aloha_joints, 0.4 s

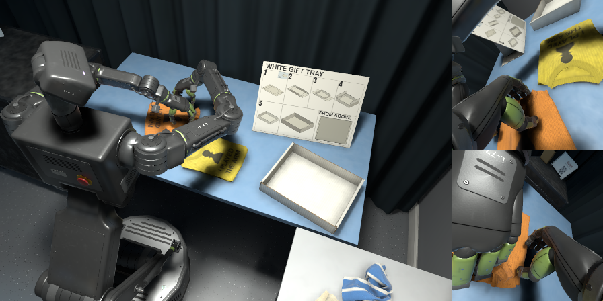R joints 75 31 -77 70 106 -67 -57, 549 -99 861, 0 0 -100, 3 100 0, 52, tips 15 13 124, 21 80 125, 4 80 125, -13 81 121, -27 83 109. L joints 81 11 -94 96 -116 50 -153, 431 -133 863, 1 -1 -100, -43 90 -2, 51, tips 15 -14 124, 21 -80 125, 4 -81 125, -13 -81 122, -28 -83 109. Torso joints 376. Base. Camera -466 -589 1892, 60 18 -78, 30 -96 1
[1.419, 0.192, -1.642, 1.670, -2.026, 0.877, -2.663, 0.54, 0.015, -0.014, 0.124, 0.021, -0.080, 0.125, 0.004, -0.081, 0.125, -0.013, -0.081, 0.122, -0.028, -0.083, 0.109, 1.305, 0.540, -1.351, 1.216, 1.859, -1.178, -0.994, 0.54, 0.015, 0.013, 0.124, 0.021, 0.080, 0.125, 0.004, 0.080, 0.125, -0.013, 0.081, 0.121, -0.027, 0.083, 0.109, 0.376, 0.000, 0.000, 0.000]

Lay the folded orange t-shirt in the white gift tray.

[1.391, 0.197, -1.667, 1.642, -2.033, 0.849, -2.702, 0.54, 0.015, -0.014, 0.124, 0.021, -0.080, 0.125, 0.004, -0.081, 0.125, -0.012, -0.081, 0.122, -0.028, -0.083, 0.109, 1.274, 0.512, -1.345, 1.165, 1.866, -1.203, -1.100, 0.54, 0.015, 0.014, 0.124, 0.021, 0.080, 0.125, 0.004, 0.080, 0.125, -0.013, 0.081, 0.121, -0.027, 0.082, 0.109, 0.376, 0.000, 0.000, 0.000]
